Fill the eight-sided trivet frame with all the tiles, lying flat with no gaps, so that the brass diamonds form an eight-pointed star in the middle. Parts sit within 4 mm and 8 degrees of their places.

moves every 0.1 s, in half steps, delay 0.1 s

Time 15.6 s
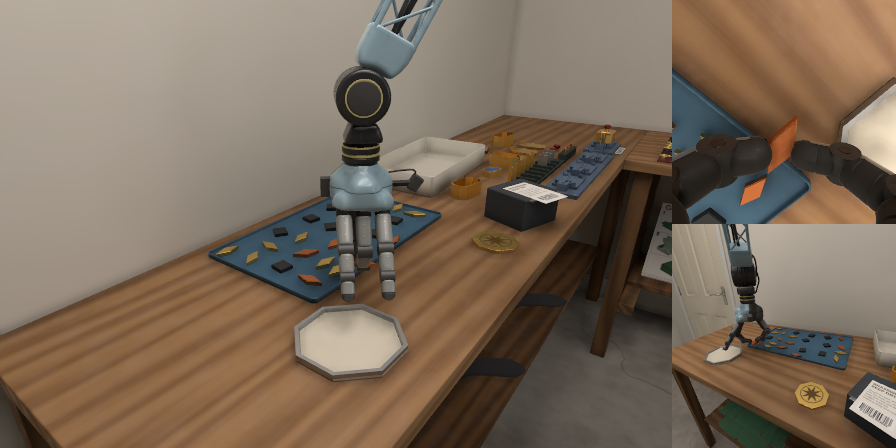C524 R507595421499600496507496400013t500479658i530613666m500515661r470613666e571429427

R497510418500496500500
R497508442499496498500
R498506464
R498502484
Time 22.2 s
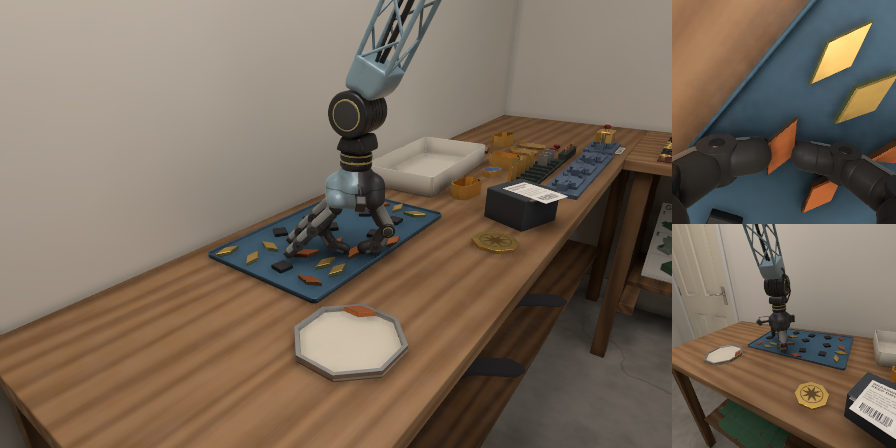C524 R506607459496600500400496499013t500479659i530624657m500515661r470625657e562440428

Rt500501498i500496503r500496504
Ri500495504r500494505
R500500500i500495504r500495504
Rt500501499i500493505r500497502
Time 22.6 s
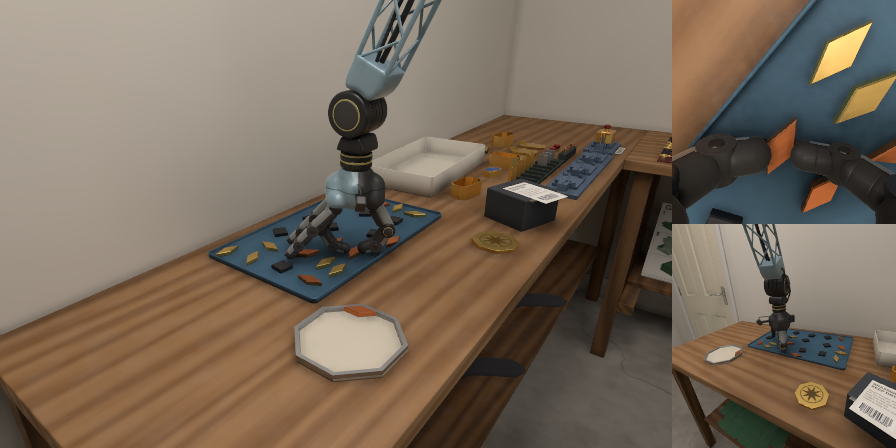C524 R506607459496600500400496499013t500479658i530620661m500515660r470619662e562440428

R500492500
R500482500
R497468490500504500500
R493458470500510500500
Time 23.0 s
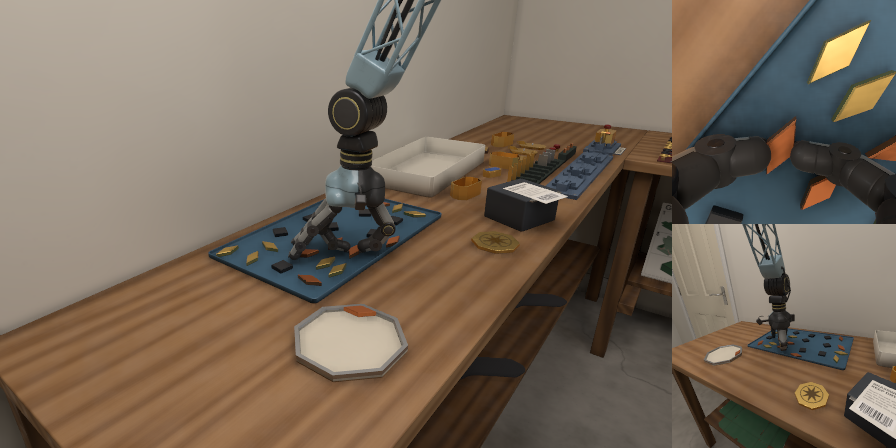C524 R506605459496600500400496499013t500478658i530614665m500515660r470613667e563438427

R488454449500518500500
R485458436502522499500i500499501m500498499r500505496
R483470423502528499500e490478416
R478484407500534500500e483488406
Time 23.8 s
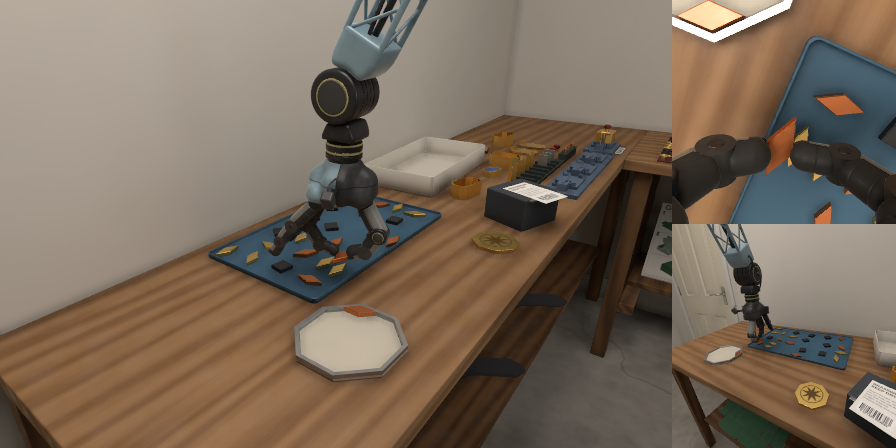C524 R498595427496600501408496539013t500478658i530613666m500515660r470614666e560431394

R479514411500532500500
R482524429500526500500
R488528447500520500500
R490526460500514500500
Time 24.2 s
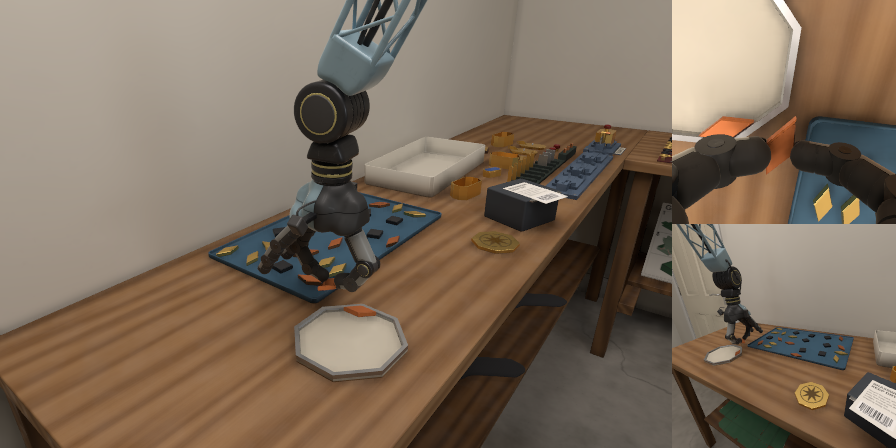C524 R494599411497600502419496558013t500478658i530613666m500515660r470614666e557435380

R494516472498508501500
R499508488498504501500
R499500498
hold
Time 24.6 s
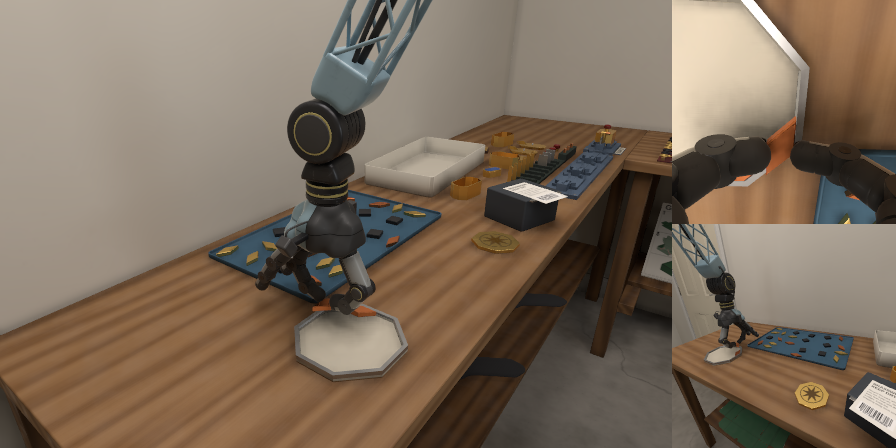C524 R493602406497600502422496562013t500478658i530613666m500515660r470614666e556437378

hold
R500506500
R500510500499500498500
R499512498
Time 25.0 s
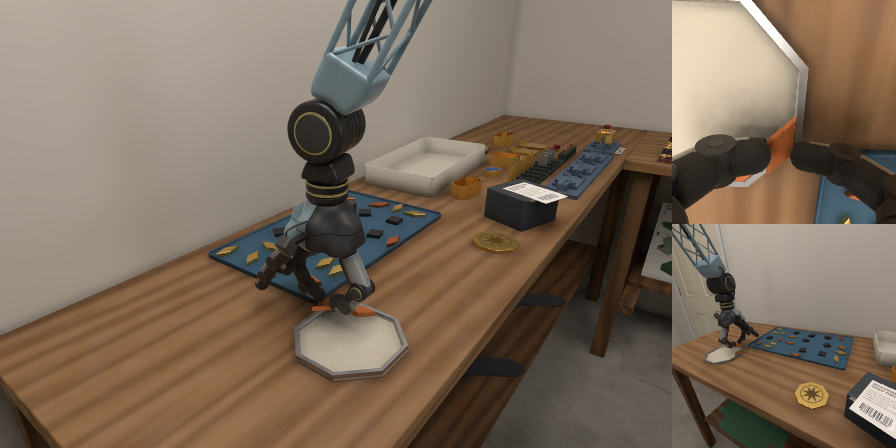C524 R493602406497600502422497562013t500478658i530613666m500515660r470614666e555438378

R499510498
R502510499
R501510502
R501510502
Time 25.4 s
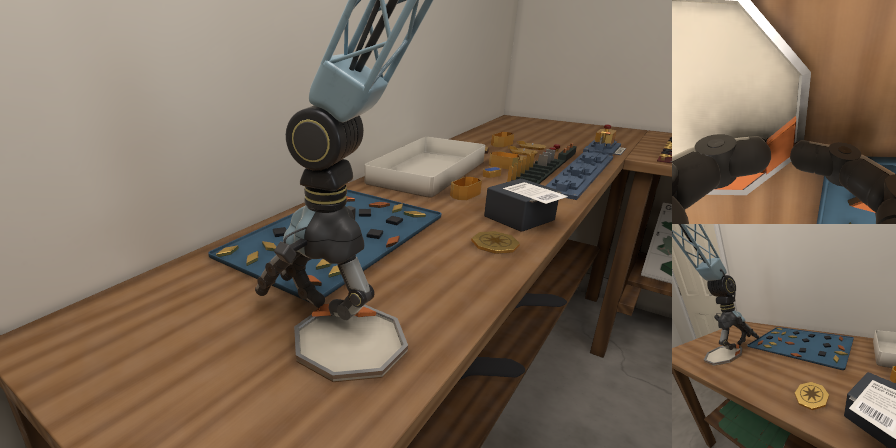C524 R493605405498600501422497562013t500478658i530613666m500515660r470614666e554439379

R501510502
R501506502
R500502503
hold
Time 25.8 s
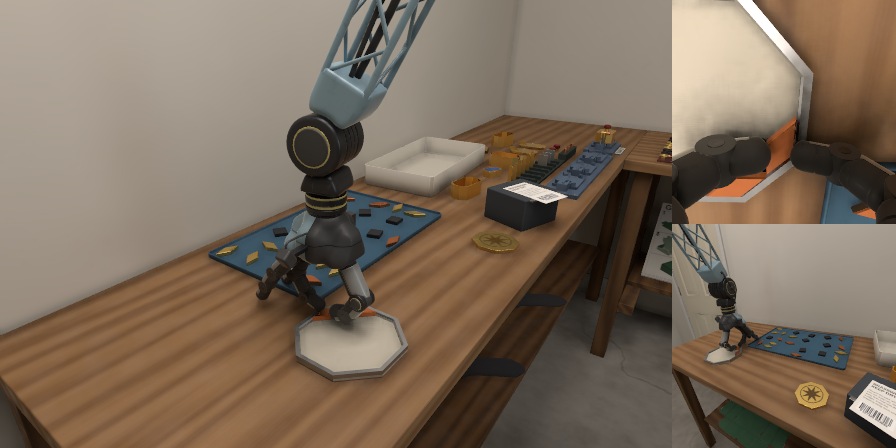C524 R493606406498600501422497562013t500478658i530613666m500515660r470614666e553440379

hold
hold
R501500502498500501500m500499500r500502498
Rt500499500m500499500r500501500
R501498502498500501500m500501500
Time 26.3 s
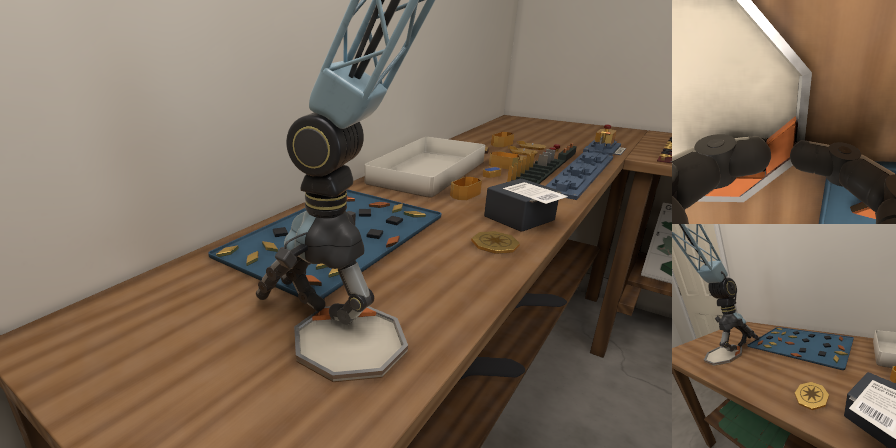C524 R493606406497600501422497563013t500478658i530613666m500515660r470613667e553440380

R500496500r500502499
R499486498t500498500i500501499m500503500r500502498
R500476503t500495500i500506495m500507500r500506495
R502464523500504500500t500492500i500509494m500510500r500508494
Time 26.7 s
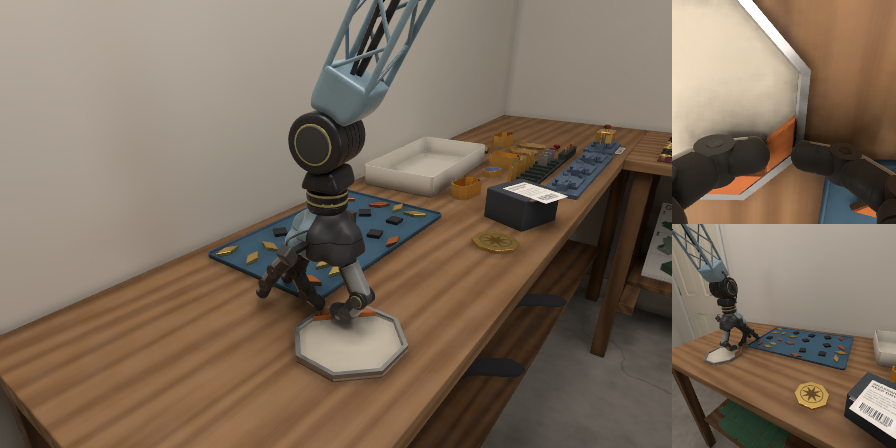C524 R493605406497600500422497563015t500477658i530613666m500516660r470614665e554439380

R503458548500508500500t500492500i500509493m500510500r500508494
R502458570500510500500t500496500i500506495m500507500r500506495
R504468584500512500500i500503497
R506482602502516499500i500502498m500502500
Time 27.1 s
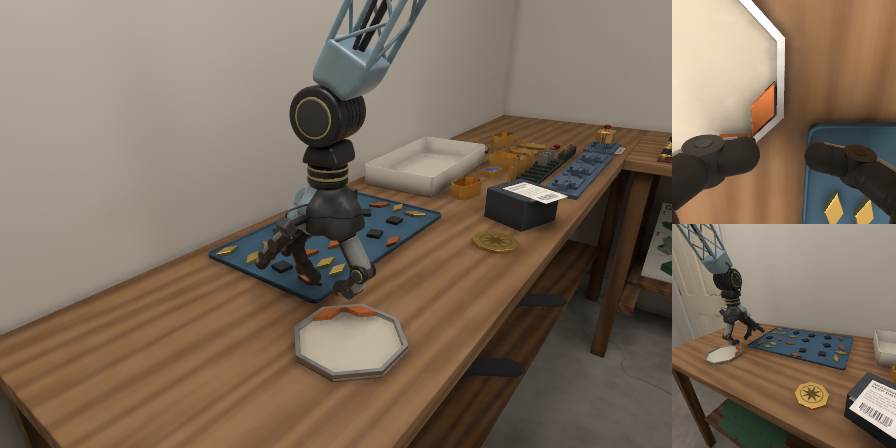C524 R494597416497600501425497566034t500470658i530623658m500527660r470623659e557434386

R507492621502518499500r500502498
R508498633502520499500e493518562
R508500636500520500500e493520565
R508502628500520500500r500503497
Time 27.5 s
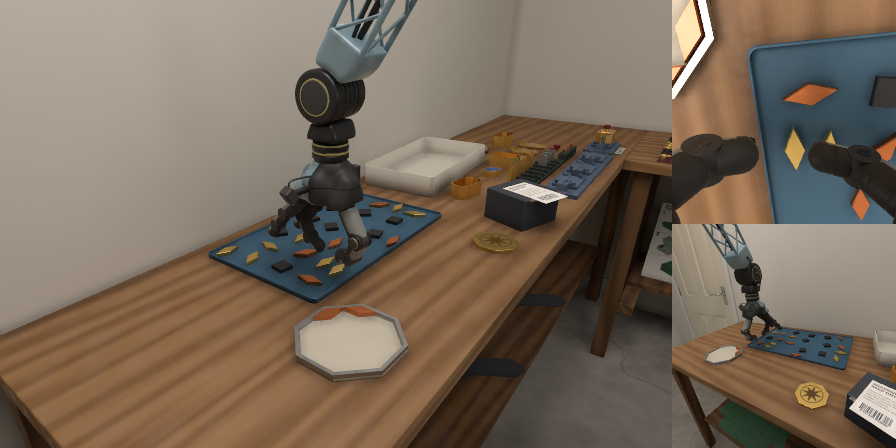C524 R495595437497600502433497574035t500470658i530624657m500528660r470622659e557435395

R507504621503518500500
R506512600503514500500
R505520578503512500500
R503522558500508500500
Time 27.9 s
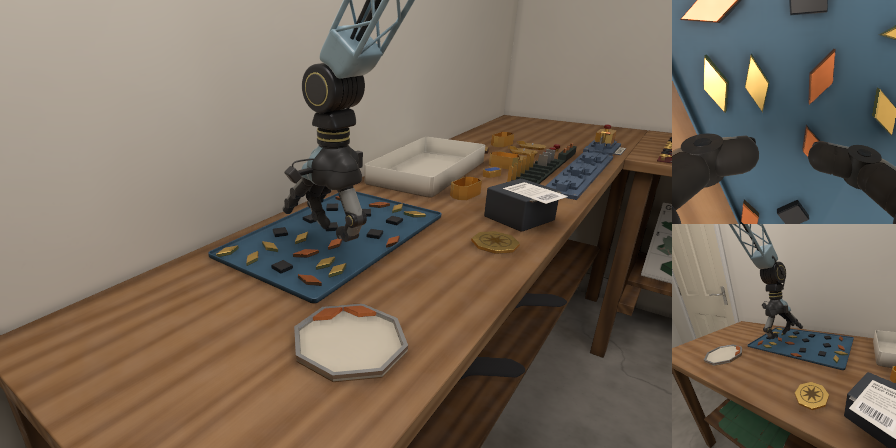C524 R497597463498600502444497582035t500470658i530624657m500528660r470622659e555442410

R502520540500506500500
R502512523
hold
hold
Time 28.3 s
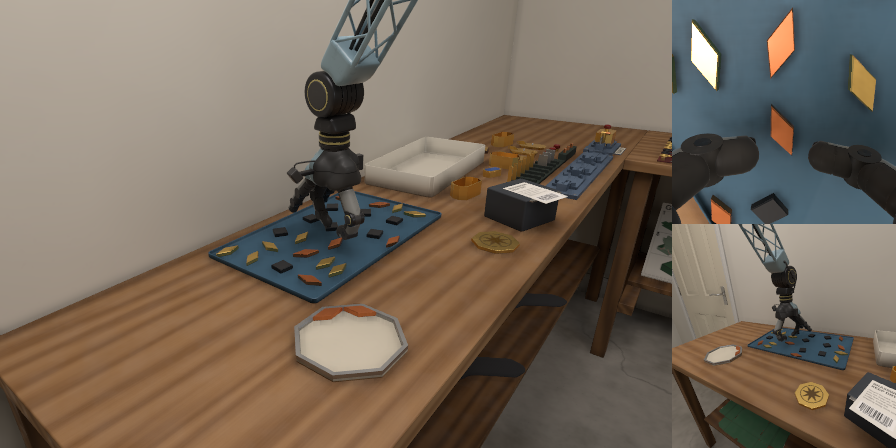C524 R497600470498600502447497585035t500470658i530624657m500528660r470622659e554445414

hold
hold
R502510499t500504500m500497500r500503498
R502522499500498500500t500505500m500495500
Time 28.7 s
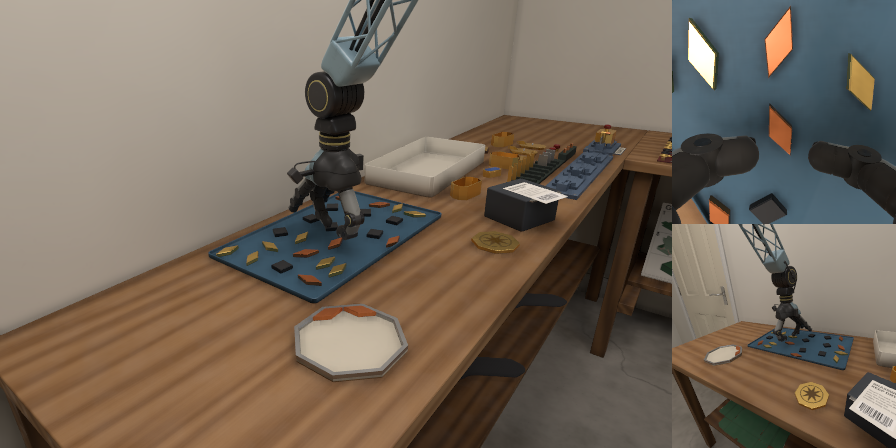C524 R497600470498600503447497585035t500470658i530624657m500528660r470622659e554445413

R500528500t500505500
R500526503501498502500t500504500m500495500
R500520500m500495500
R502516499t500503500m500495500
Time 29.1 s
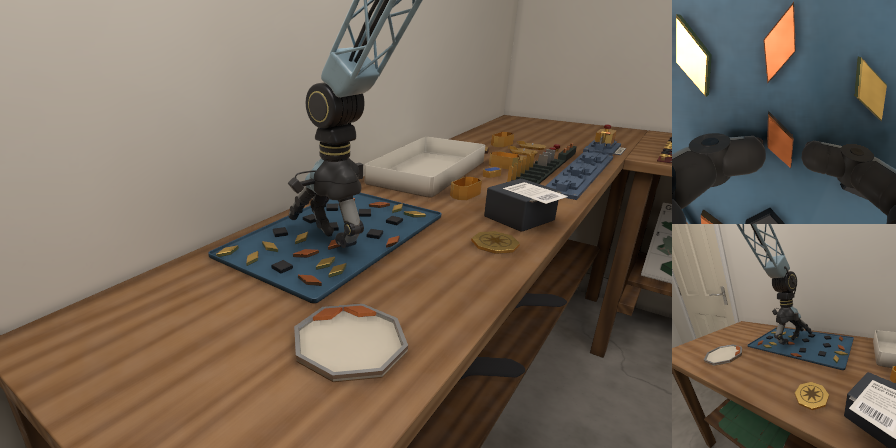C524 R497606471498600503446496584023t500475658i530624657m500522660r470624657e553449415

Rt500503500m500495500
Rt500504499m500495500
R500500500t500504499m500495500
Rt500504500m500495500
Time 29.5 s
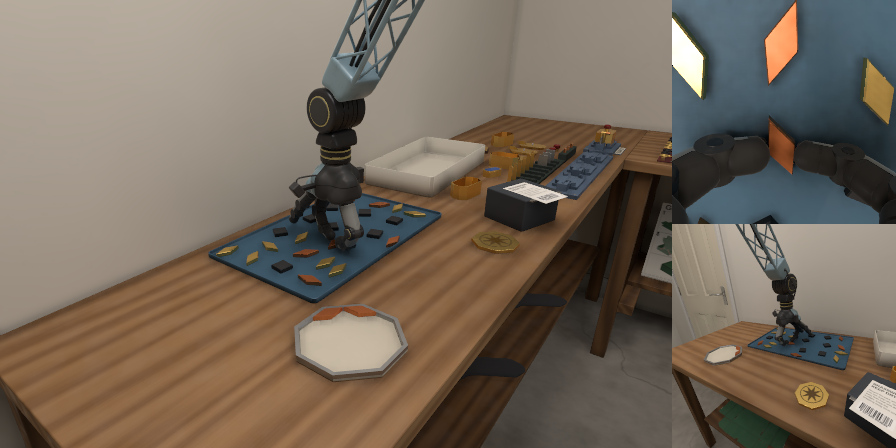C524 R497607470498600503446496584014t500479658i530624657m500516660r470625657e552449415

Rt500504500m500495500
Rt500500499i500499502m500497498r500498502
Ri500496504r500494505
Ri500494505r500493506
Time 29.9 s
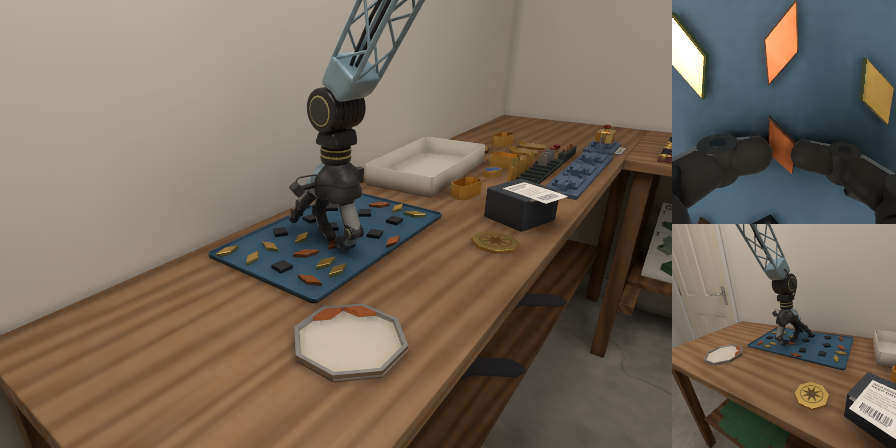C524 R497607470498600503446496584013t500479658i530624658m500515660r470623658e552449415

Ri500493506r500492506
R500494500
R500482500t500502499i500495504m500498499r500496503
R499466488500498500500
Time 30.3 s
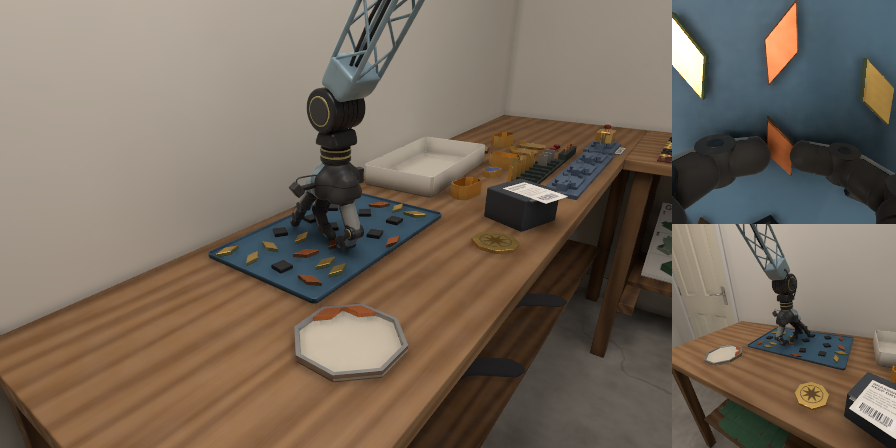C524 R497606470498600503446496584013t500478658i530617664m500515660r470615664e553449415

R495454466500496500500
R491452444500492500500r500498501
R489458428500492497500
R486472411500490497500
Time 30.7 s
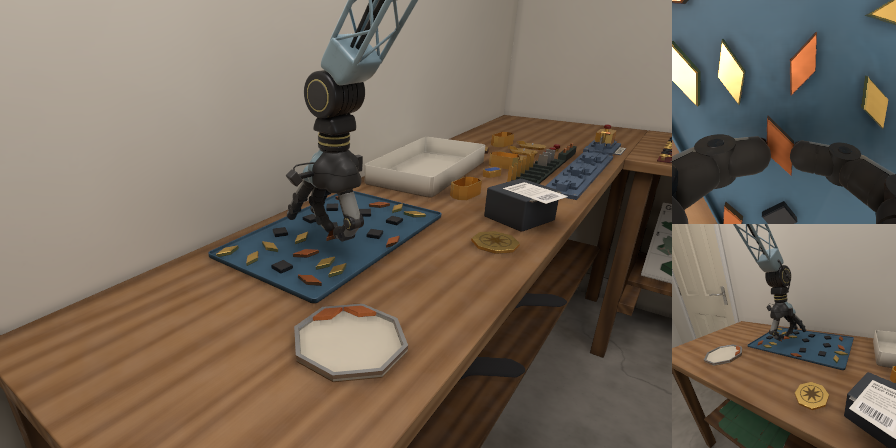C524 R496597461497600503442496581013t500478658i530614665m500515660r470613666e555441408

R482486391499488498500
R480496375500484500500
R480500368500484500500e499488418
R479500364500482500500e500492416
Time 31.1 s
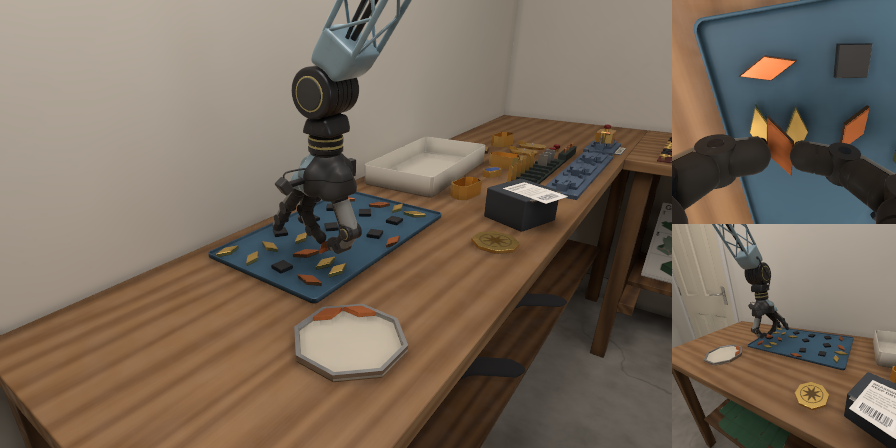C524 R492595437497600503434496575013t500478658i530614665m500515660r470613666e555437393

R479498367499484498500
R481500373499484498500
R481504380500486500500
R483512396500486500500
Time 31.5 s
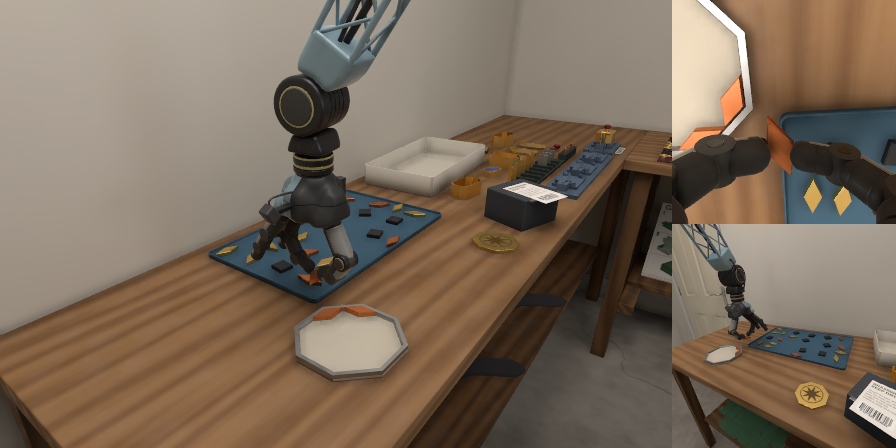C524 R488596411498600503426496567013t500478658i530614665m500515660r470613666e556437378

R487524418500490500500
R489530441498492501500
R494528458498494501500
R497518472
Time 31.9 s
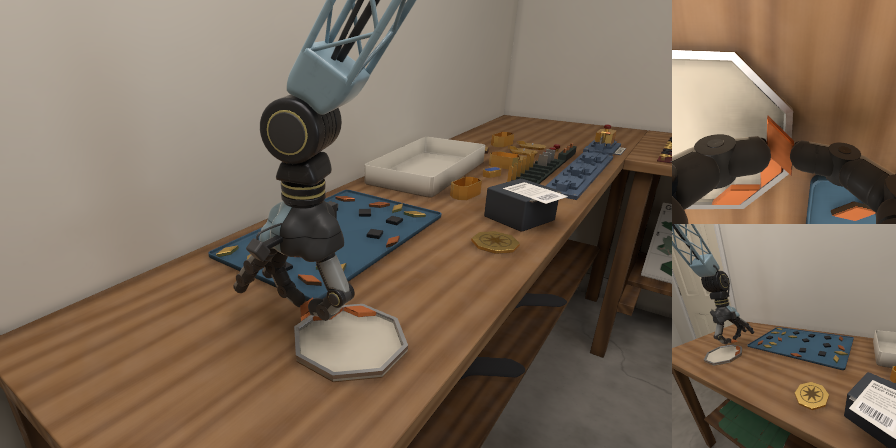C524 R485601398497600502422496563013t500478658i530614665m500515660r470613666e554440371

hold
hold
hold
R500500500
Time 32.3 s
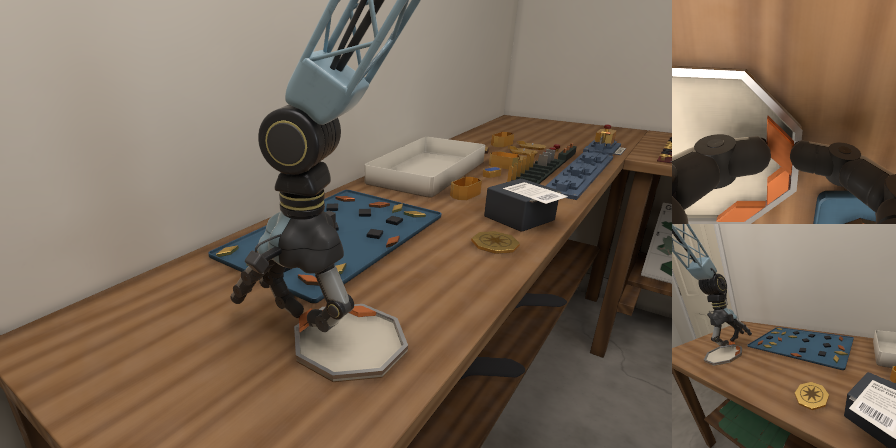C524 R485602396497600502422496562013t500478658i530614665m500515660r470613666e554441370

hold
R500504500499500498500
R501508502
R502510503499498498500
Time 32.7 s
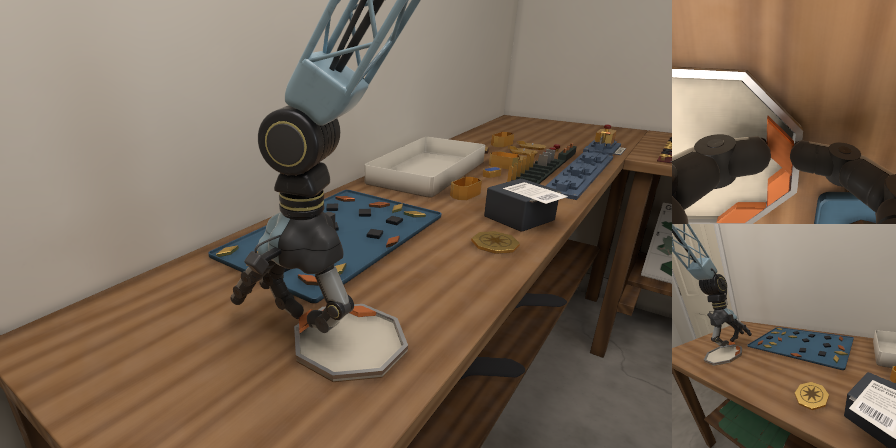C524 R485603396498600502422497563013t500478658i530614665m500515660r470613666e553442371

R501510502
R500510500
R500510500
R500510500
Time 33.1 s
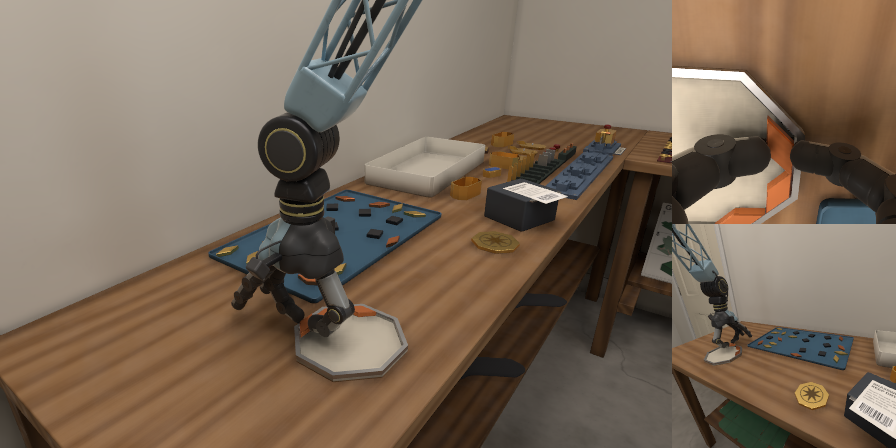C524 R485605396498600501421498562013t500478658i530614665m500515660r470613666e553443371

R501508502
R498506501
hold
hold
